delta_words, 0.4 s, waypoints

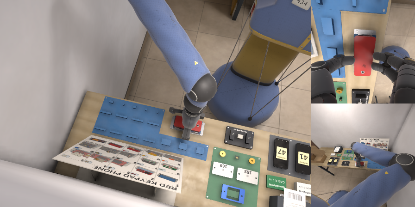R 117 980 308, 2 100 2, 25 -2 97, 42, tips 0 -32 157, 15 33 158, -15 33 158. Base. Camera 1012, -2 92 38, 100 3 0

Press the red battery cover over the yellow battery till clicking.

R left 1 away 1 tipaway 0 close 15t500519493i500484496m500483495 B500500500
